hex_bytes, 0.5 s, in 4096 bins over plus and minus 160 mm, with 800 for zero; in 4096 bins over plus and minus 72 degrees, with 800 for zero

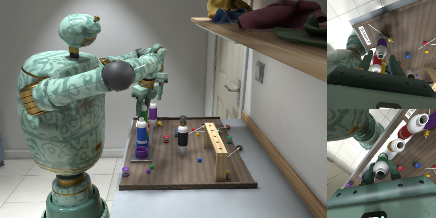R -91 414 1180, -17 98 12, 59 0 81, 37. L -47 414 1398, -10 98 -18, 88 0 -48, 48. Base. Camera 570, 0 32 95, 100 0 0

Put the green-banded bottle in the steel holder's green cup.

7DD8209217FD7FA7FFB287F07F69F48007FA807901800800800
